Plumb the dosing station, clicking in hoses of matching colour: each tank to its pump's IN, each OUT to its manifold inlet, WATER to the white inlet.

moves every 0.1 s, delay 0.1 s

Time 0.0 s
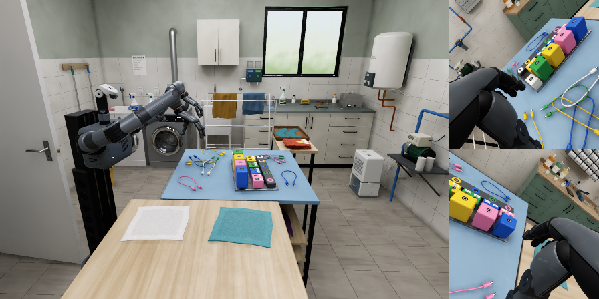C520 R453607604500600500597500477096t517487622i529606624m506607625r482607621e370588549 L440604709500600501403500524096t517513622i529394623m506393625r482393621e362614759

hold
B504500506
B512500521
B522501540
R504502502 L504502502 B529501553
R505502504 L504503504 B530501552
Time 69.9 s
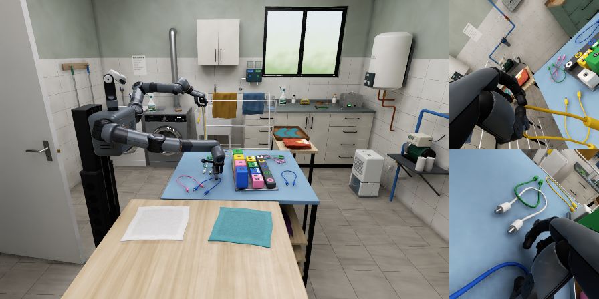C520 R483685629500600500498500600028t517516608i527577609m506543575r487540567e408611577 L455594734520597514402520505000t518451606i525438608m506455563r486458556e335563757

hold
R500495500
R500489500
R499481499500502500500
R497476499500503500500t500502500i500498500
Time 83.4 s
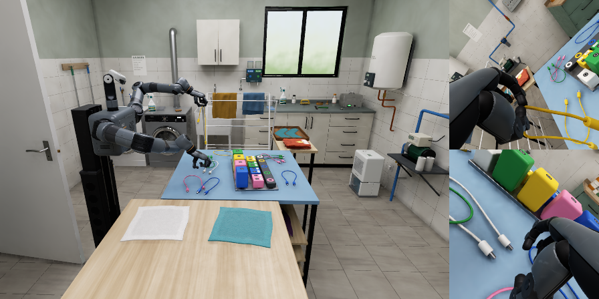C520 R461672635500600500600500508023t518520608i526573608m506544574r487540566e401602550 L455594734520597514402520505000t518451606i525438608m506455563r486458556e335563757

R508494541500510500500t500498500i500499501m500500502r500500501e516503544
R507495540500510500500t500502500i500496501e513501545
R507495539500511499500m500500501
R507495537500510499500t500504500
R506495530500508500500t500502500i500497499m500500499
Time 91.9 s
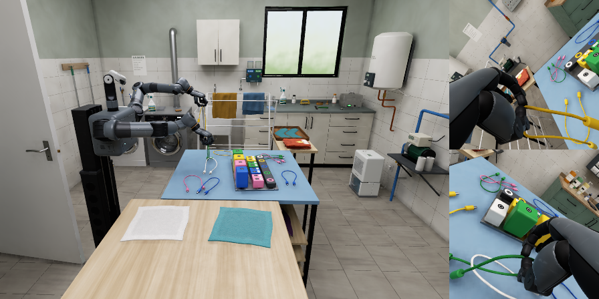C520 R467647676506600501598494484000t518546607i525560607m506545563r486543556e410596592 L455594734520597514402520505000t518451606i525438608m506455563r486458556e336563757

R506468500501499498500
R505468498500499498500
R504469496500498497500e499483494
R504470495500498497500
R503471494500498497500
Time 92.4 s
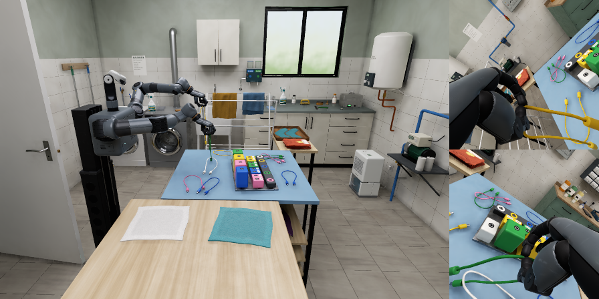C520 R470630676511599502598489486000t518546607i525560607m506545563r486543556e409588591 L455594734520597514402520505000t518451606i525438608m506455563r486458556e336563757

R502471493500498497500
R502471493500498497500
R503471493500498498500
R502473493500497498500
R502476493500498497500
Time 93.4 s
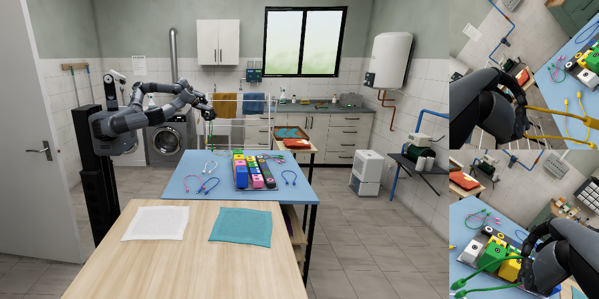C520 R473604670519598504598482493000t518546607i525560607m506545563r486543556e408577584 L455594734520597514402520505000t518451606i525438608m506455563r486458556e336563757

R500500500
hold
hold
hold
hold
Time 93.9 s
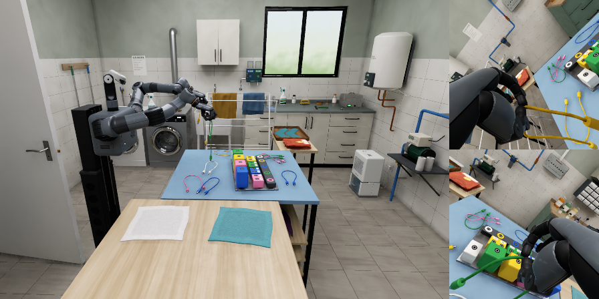C520 R473604670519598504598482492000t518546607i525560607m506545563r486543556e408577584 L455594734520597514402520505000t518451606i525438608m506455563r486458556e336563757

hold
hold
hold
hold
R499500498 L498500498500501500500
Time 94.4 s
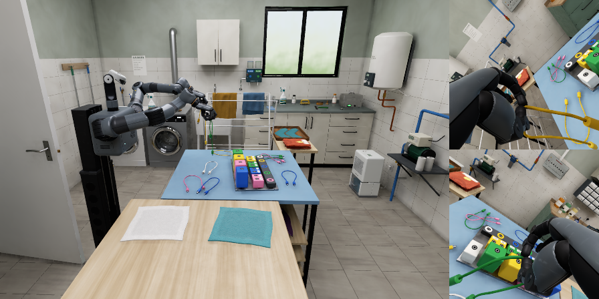C520 R473604670519598504598482492000t518546607i525560607m506545563r486543556e408577584 L455594734520597514402520505000t518451606i525438608m506455563r486458556e336563757

R498500496 L496500496500503500500
R497499492 L493500492501505501500
R496499488501499500500 L489500488501506501500
R495499483501499501500 L485501483501509501500
R494499479501500502500 L482501478501512502500
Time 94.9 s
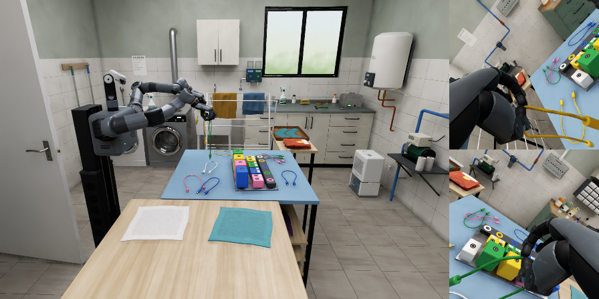C520 R472604668519598504598482493000t518546607i525560607m506545563r486543556e408578581 L452594731520597514402519511000t518451606i525438608m506455563r486458556e333562756

R493498476501500502500 L479501474502514503500
R492499472501500502500 L476501472502516503500
R490499468501500503500e493500469 L474502471502517503500
R489499464501499503500e490500465 L474502470502517503500
R488498460501499503500e487502462 L474502469502517503500
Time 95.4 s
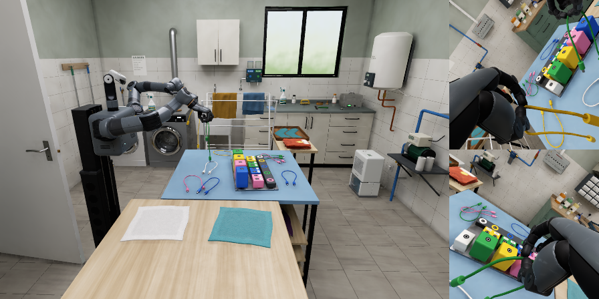C520 R468604654515599506599486493000t518546607i525560607m506545563r486543556e406579566 L441595717520597512408514538000t518451606i525438608m506455563r486458556e326561754

R487499456501499504500e483503459 L474502470502517503500
R487499454501500504500 L477503473502516503500
R487498454501500503500 L480505476502515504500
R487498455501499504500 L485508480501514504500
R487499455501499504500 L490510484500512503500
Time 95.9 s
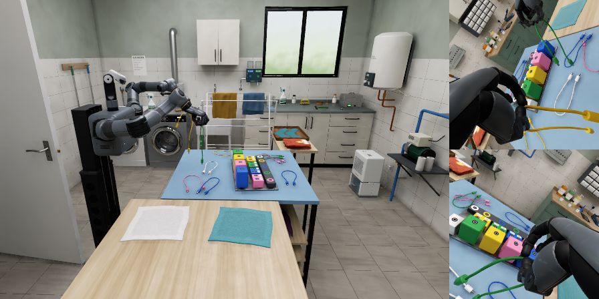C520 R461603630510599509599491494000t518546607i525560607m506545563r486543556e396581544 L428597702518598510423508564000t518451606i525438608m506455563r486458556e323564755

R487499454501500504500 L495513489500509503500
R487499455501500504500e466498469 L500515493500508503500
R487498457501499504500e464495472 L507517497500507503500
R488498459501499503500e464495476 L513518500500505502500
R490499463501500503500 L518518503500505502500
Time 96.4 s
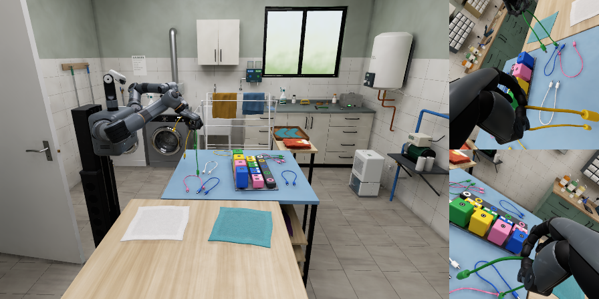C520 R454602605503599512600498495000t518546607i525560607m506545563r486543556e379581526 L426604696515599508436504577000t518451606i525438608m506455563r486458556e329565757

R491499467501500503500 L523517504499505502500
R492499472501499503500 L527517505499504502500
R493499475 L530517505500504502500
R494499479500500502500 L532517506500504502500
R495499483500500502500 L532517506499504501500
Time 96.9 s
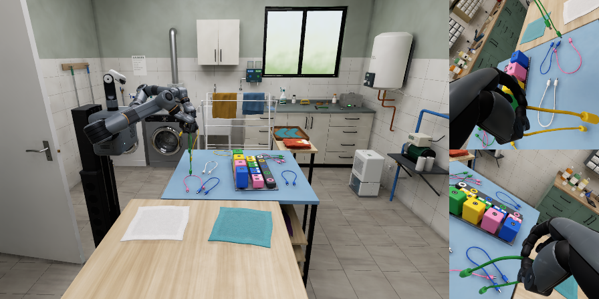C520 R449602587498599514600502496000t518546607i525560607m506545563r486543556e363579518 L439614698511599506443501582000t518451606i525438608m506455563r486458556e344569760

R496500487 L532519506499504501500
R497500491 L530521507499504502500
L528524508499504502500
L526525508499504502500
L523528509499503502500
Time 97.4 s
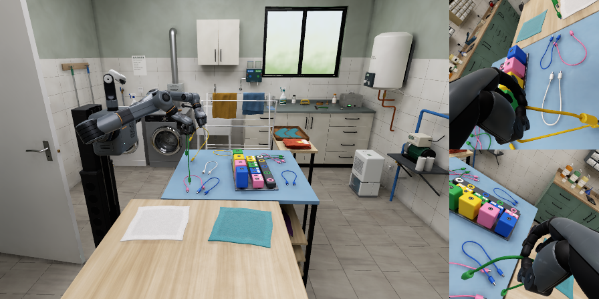C520 R447602581497599514600504496000t518546607i525560607m506545563r486543556e357578516 L454624702507600503449501586000t518451606i525438608m506455563r486458556e362578761

L520530509499503502500
L516532509499502502500
L514533510499502502500
L511533511499502502500e512512496
L508533511499501502500
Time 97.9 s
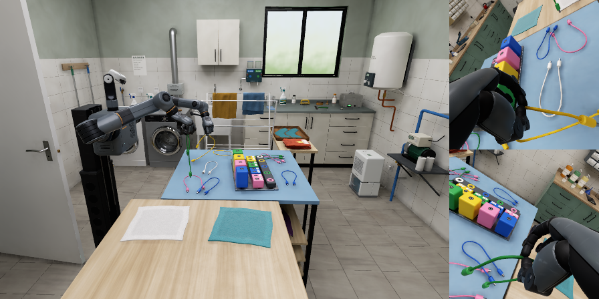C520 R447602581497599514600504496000t518546607i525560607m506545563r486543556e357578516 L466643707502600501454500589000t518451606i525438608m506455563r486458556e373587759

L506532511500501501500
L503533512
L500532512500500500500
L499531512
L498530511
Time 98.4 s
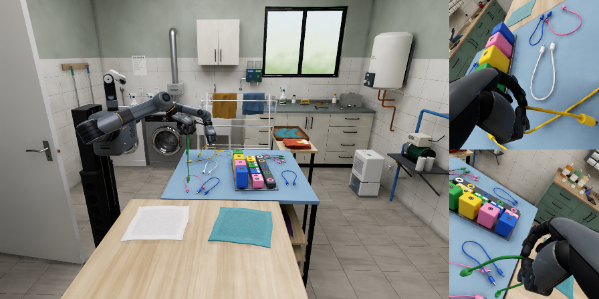C520 R447602581496599514600504496000t518546607i525560607m506545563r486543556e357578516 L469661714500600500456500590000t518451606i525438608m506455563r486458556e377594758

L497529510
L497528509
L497526507e502506499
L497523506
L498519505
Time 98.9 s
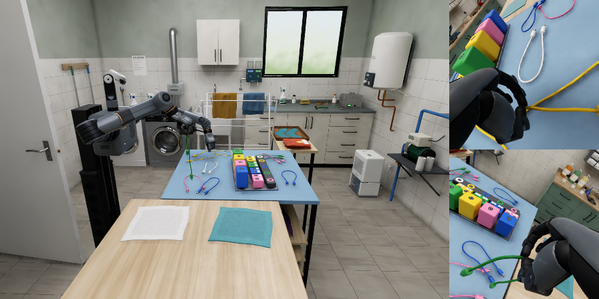C520 R447602581497599514600504496000t518546607i525560607m506545563r486543556e357578516 L467677719500600500456500590000t518451606i525438608m506455563r486458556e377599758

L498516503
L499513502
L499509501
L499505501i499512494
L499503500t501498497i500506497m500501503r500500502
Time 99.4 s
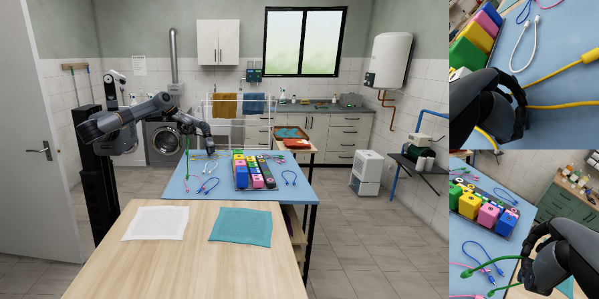C520 R447602581496599514600504496000t518546607i525560607m506545563r486543556e357578516 L466685720500600500456500590000t518451606i525438608m506455563r486458556e378603757

Lt499518502i500494500m500502507r500502506
L500500500t499531501i501486501m500500507r500501506
Lt500532502i502483502m500501508r500501506
Lt500520500i501489501m500500506r500501505
Li500496500r500501504
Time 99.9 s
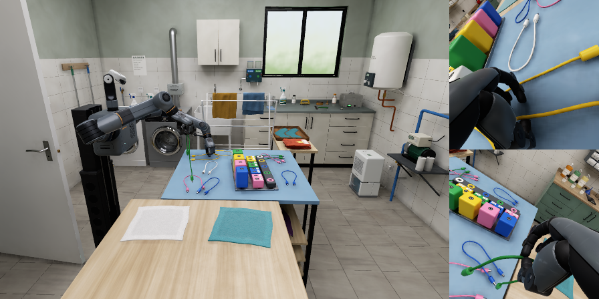C520 R447602581496599514600504496000t518546607i525560607m506545563r486543556e357578516 L466686721500600500456500590019t517477608i526427609m506456571r487459563e378603757

Lt500501500
L500499500
L500494500
L499486500
L498476499
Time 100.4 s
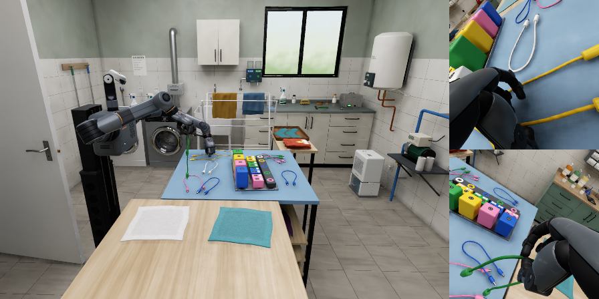C520 R447602581496599514600504496000t518546607i525560607m506545563r486543556e357578516 L466685721500600500456500590028t517484608i527423609m506456575r487460567e378602757

L497467499500498500500
L493461497500495500500
L489459496500493500500
L489464497500493501500
L492471498500494501500
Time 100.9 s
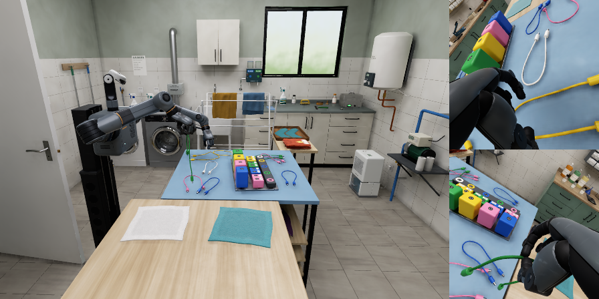C520 R448602581496599514600504496000t518546607i525560607m506545563r486543556e357578516 L463667719500600500450500587028t517484608i527423609m506456575r487460567e371593760

L495484498
hold
hold
hold
L500500500
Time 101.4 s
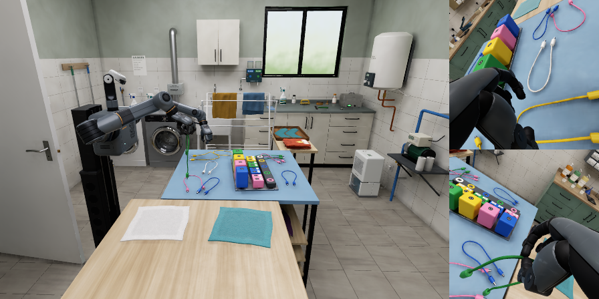C520 R447602581496599514600504496000t518546607i525560607m506545563r486543556e357578516 L461659719500600500445499584028t517484608i527423609m506456575r487460567e367588761

hold
hold
hold
hold
hold
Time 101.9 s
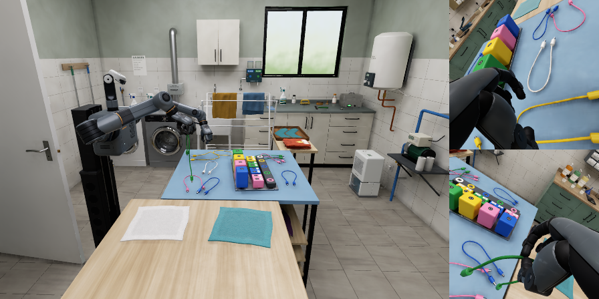C520 R447602581496599514600504496000t518546607i525560607m506545563r486543556e357578516 L461659719500600500445499584028t517484608i527423609m506456575r487460567e367588761

hold
hold
hold
hold
hold
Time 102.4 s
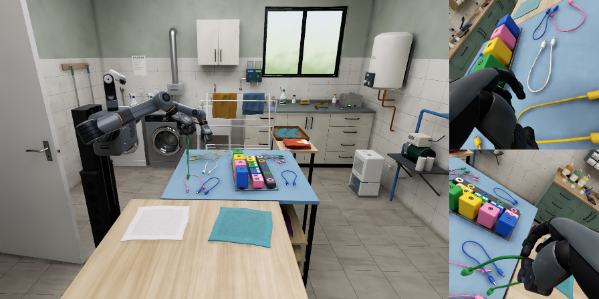C520 R447602581496599514600504496000t518546607i525560607m506545563r486543556e357578516 L461659719500600500445499584028t517484608i527423609m506456575r487460567e367588761

hold
hold
R500499500 L500499500
R500496500e499495500 L500497500e500494500
R500492500e499490500 L500492500e500489500
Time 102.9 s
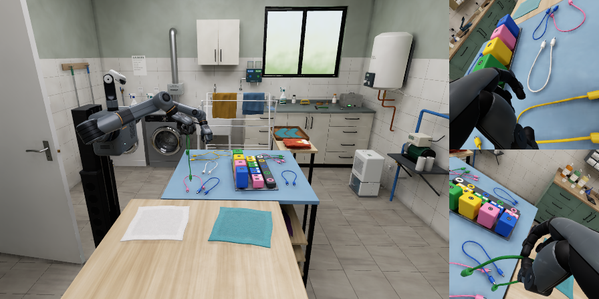C520 R447602581496599514600504496000t518546607i525560607m506545563r486543556e357578516 L461659719499600500445499584028t517484608i527423609m506456575r487460567e367588761

R499487500e499486500 L500487500e500485500
R499482500e499482500 L499482500e499482500
R500478499e500480500 L499478500e499479500
R500474499e501479500 L500474500e499478500
R500474500e501478501 L500474500e499477500
